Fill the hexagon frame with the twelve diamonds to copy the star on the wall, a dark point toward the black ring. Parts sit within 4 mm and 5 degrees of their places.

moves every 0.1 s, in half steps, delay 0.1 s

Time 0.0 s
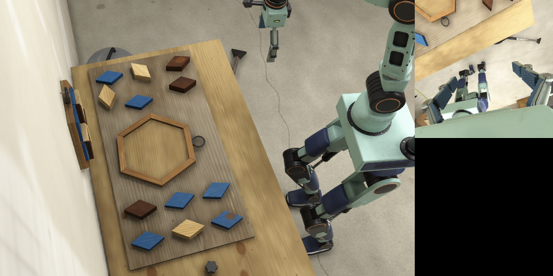C559 R563792513500600500490500599138e637703470

hold
B501498501
B504494503
B507489506
B511483509
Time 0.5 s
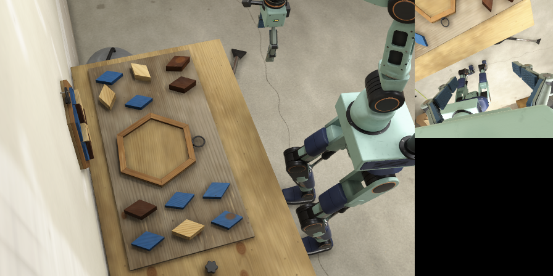C559 R561792515500600500489500599138e636703472

B515477511
B518473513
B520470515
B521468517
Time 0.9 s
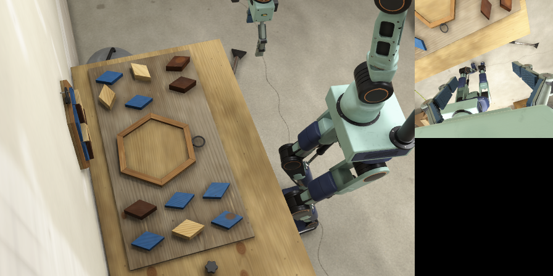C559 R550792521500600500485500599138e627703482

B522466517
B523465518
B523465518
B522466517
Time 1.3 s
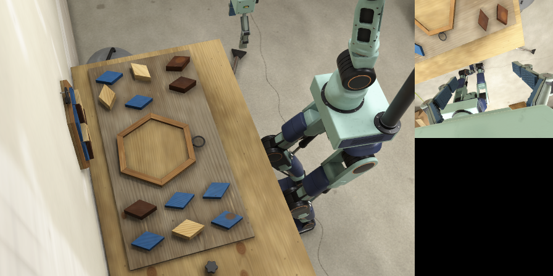C559 R536792529500600500480500598138e614703494

B521468516
B519472514
B516476513
B513481510
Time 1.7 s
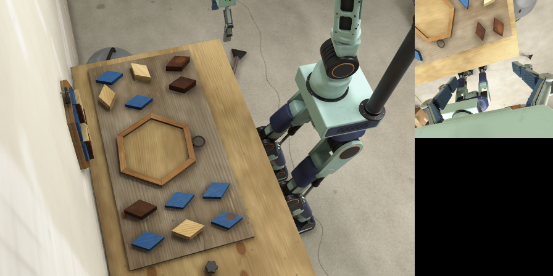C559 R525792534500600500476500597138e606703501

B509486507
B505491504
hold
hold
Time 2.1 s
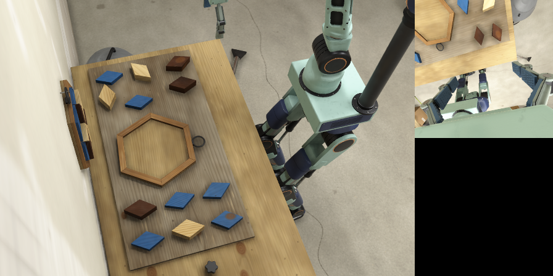C559 R519792537500600500474500596138e600703506

hold
hold
hold
R483510500499502501460
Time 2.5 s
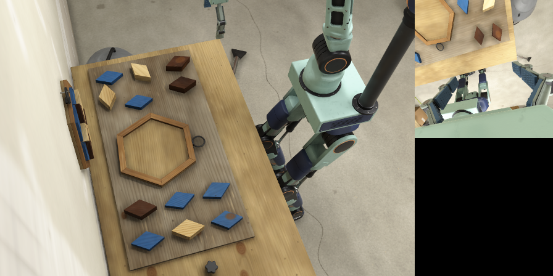C559 R520792537500600500474500597138e600703506

R462520499499506504460
R438534500500508506460
R421542500499510507460
R411546499497512508460
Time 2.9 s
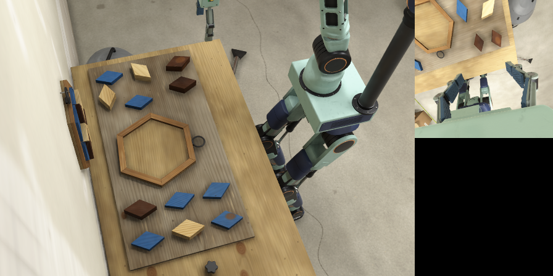C559 R510798537497600499478500598106e593705506

R407550500499512510463
R405550502499512510500
R404550500500512511500
R405550499500512511500
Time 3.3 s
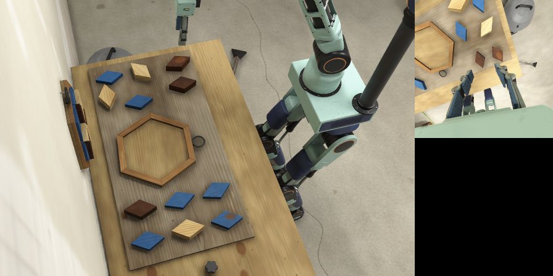C559 R490808537492600498487501599062e575712505

R407550500500512511500
R405550502500514511500
R404550500500514511500
R405550499500512511500
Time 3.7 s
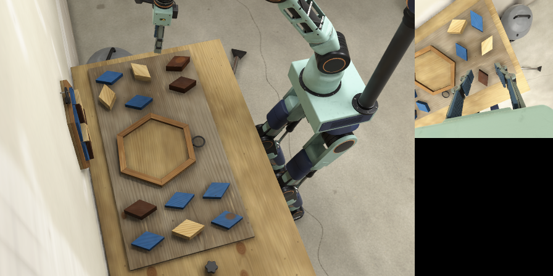C559 R469819537485599500497500600062e559722506

R407552500500512511500
R407552500500512511500
R407554500500512511500
R408558502500512511500
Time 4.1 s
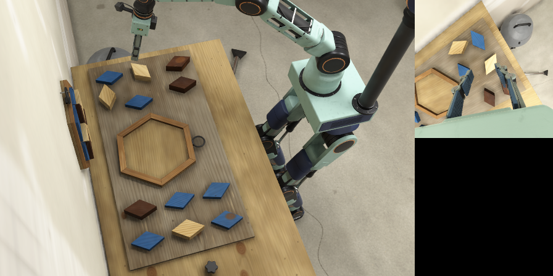C559 R446832537478598501507500600062e542741508

R411562502500512511500
R414566502501512510500
R421566500501510510500
R435568500501508510500
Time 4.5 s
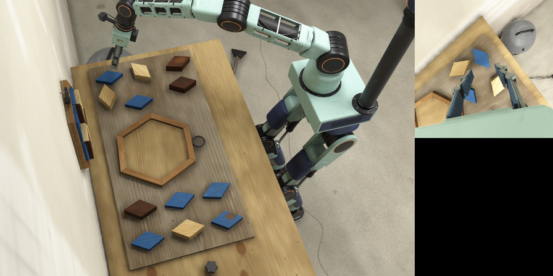C559 R428846538473596504515500599062e531764511

R453562502501506507500
R473544502
R487528501501502504500
hold
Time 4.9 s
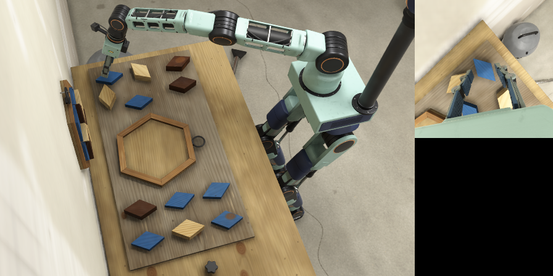C559 R422856538470595506518500598062e527778514

R499502499
hold
hold
hold
R496516499499498501500
